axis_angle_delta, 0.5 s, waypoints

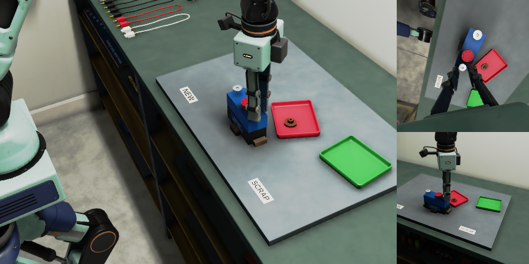R 515 -150 113, 0 0 -100, 84 54 0, 26. Base. Camera 78 -808 761, 31 68 -67, 88 -47 -7

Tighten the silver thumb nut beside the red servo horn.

position: 0.1 0.1 0.0; rotation: 0.00 0.00 1.00 11.1; gripper: 1.6
base: 0.0 0.0 0.0
